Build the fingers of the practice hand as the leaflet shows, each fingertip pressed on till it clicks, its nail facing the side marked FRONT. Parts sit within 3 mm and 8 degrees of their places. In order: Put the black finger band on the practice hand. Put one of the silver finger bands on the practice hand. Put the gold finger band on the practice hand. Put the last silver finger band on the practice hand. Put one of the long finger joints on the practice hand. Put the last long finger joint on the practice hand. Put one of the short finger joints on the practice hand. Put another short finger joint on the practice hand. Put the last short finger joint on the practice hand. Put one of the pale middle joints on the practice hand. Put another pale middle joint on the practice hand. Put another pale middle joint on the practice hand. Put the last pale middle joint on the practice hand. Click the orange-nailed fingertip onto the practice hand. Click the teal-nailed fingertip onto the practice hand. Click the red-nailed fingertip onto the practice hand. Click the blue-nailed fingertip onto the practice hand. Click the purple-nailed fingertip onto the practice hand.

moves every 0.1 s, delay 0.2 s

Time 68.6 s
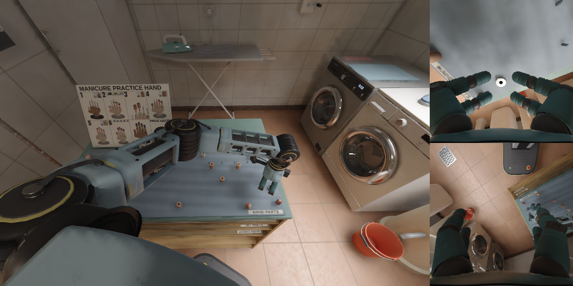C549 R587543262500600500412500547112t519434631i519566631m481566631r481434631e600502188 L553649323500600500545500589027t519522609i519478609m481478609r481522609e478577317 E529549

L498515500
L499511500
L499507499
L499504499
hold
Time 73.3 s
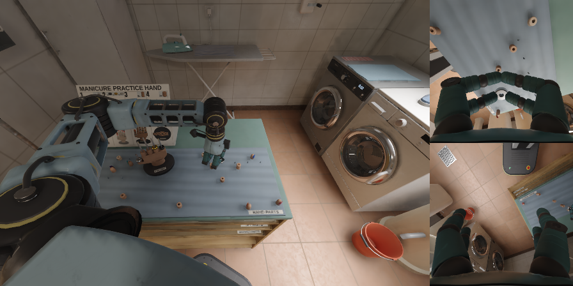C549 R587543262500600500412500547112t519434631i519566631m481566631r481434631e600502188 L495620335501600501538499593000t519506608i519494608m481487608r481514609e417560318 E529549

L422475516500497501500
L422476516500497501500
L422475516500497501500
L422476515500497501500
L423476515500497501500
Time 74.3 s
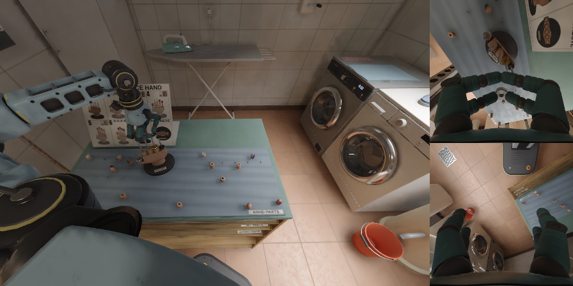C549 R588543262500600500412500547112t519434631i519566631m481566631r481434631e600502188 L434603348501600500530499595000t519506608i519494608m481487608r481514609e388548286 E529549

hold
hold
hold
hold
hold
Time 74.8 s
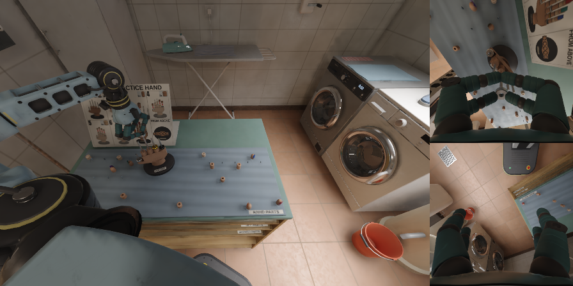C549 R588543262500600500412500547112t519434631i519566631m481566631r481434631e600501188 L428605349500600500530500596000t519506608i519494608m481487608r481514609e387547284 E529549

hold
hold
L501499498
L502499498
L502499498
hold
L501499498
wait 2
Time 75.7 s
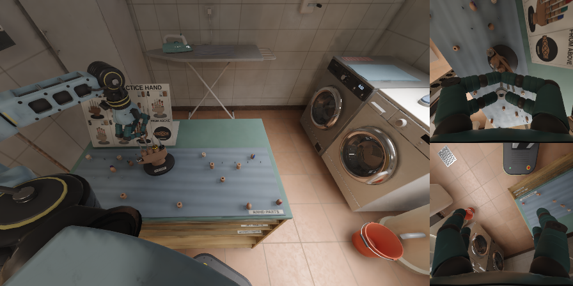C549 R588543262500600500412500547112t519434631i519566631m481566631r481434631e600501188 L428605349500600500530500596000t519506608i519494608m481487608r481514609e387547284 E529549

hold
L499501499501500501500
L498502499
L498504499502500502500
L499505499
L500506499502500501500e500504501
L500507499
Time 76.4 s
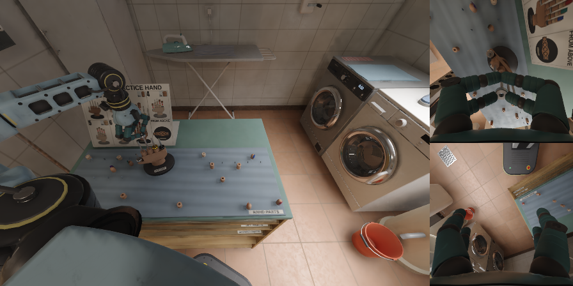C549 R588543262500600500412500547112t519434631i519566631m481566631r481434631e600501188 L427606349499600502530499596000t519506608i519494608m481487608r481514609e387547284 E529549

L501510499
L500515499
L500522498
L500527498
L501529499
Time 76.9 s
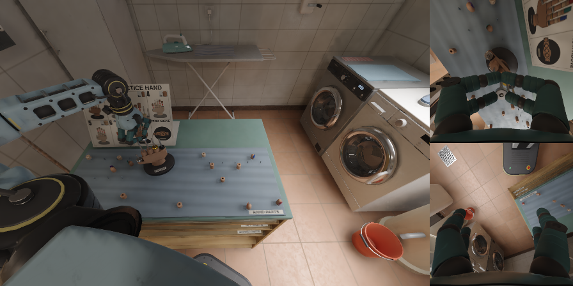C549 R588543262500600500412500547112t519434631i519566631m481566631r481434631e600502188 L427612349498600502530498596000t519506608i519494608m481487608r481514609e387548284 E529549

L501529499
L500524499
L500518498
L500510498
hold
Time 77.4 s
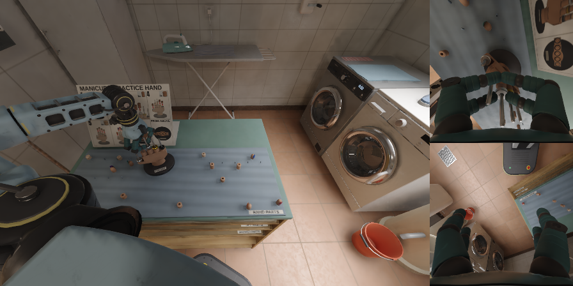C549 R588543262500600500412500547112t519434631i519566631m481566631r481434631e600502188 L428623349498600503530498596000t519506608i519494608m481487608r481514609e388549286 E529549

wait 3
Lt500499499i500503498m500504498r500495497
Lt500506500i500496499m500499499r500500498
Lt500512501i500487501m500493501r500506500
Lt500514501i500485501m500491501r500508501
Lt500511501
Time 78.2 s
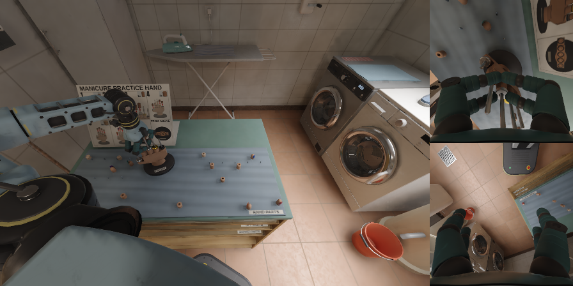C549 R588543262500600500412500547112t519434631i519566631m481566631r481434631e600502188 L427624349498600503529498596000t519509608i519492608m481487608r481514608e388549286 E529549

hold
Lr500502500
hold
L500496499
L500491499
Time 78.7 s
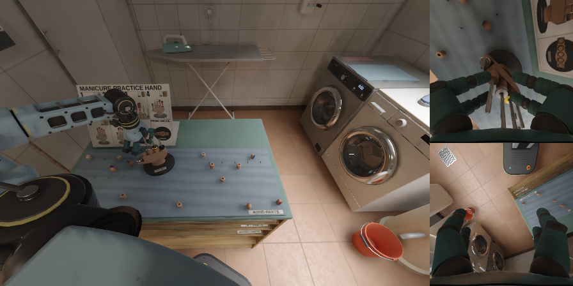C549 R588543262500600500412500547112t519434631i519566631m481566631r481434631e600502188 L427624349498600503530498596027t519522609i519479609m481478609r481522609e388549286 E529549

L500481499
L500470499
L500460498
L501454498
L502453498
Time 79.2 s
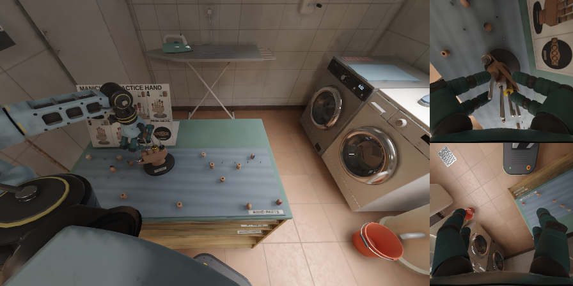C549 R588543262500600500412500547112t519434631i519566631m481566631r481434631e600502188 L427616349498600503530498596027t519522609i519478609m481478609r481522609e387548284 E529549

L504455499
L513464498
L527477498
L544494497499500500500
L560509497
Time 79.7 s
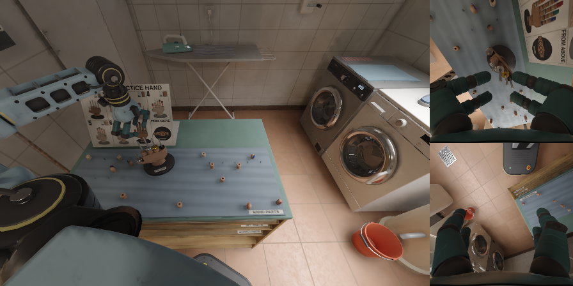C549 R588543262500600500412500547112t519434631i519566631m481566631r481434631e600502188 L431599349498600503529497596027t519522609i519478609m481478609r481522609e388548285 E529549

L570520496
L575526496499500499500
L577529495
L577529495e542518547
L577530495e548518545
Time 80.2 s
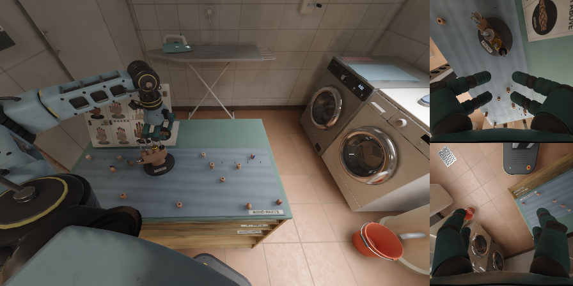C549 R588543262500600500412500547112t519434631i519566631m481566631r481434631e600501188 L458607349498600502529499596027t519522609i519478609m481478609r481522609e398553302 E529549

L577529495500500498500e553515542
L578530495e558517538
L578529495500500498500
L577530495
L577531495
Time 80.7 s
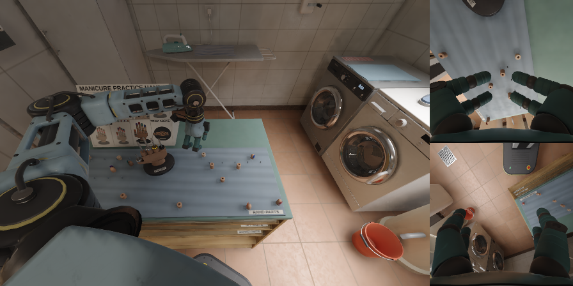C549 R587543262500600500412500547112t519434631i519566631m481566631r481434631e600502188 L490619348499600500529500596027t519522609i519478609m481478609r481522609e419560320 E529549

L573533496
L565536496500500499500
L550536497
L532532497
L516525498
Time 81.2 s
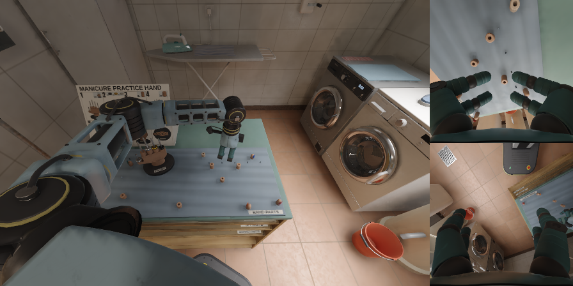C549 R587543262500600500412500547112t519434631i519566631m481566631r481434631e600502188 L518633347499600499529501596027t519522609i519478609m481478609r481522609e445568326 E529549

L505515499
hold
L499502500501500499500
L499500500
hold
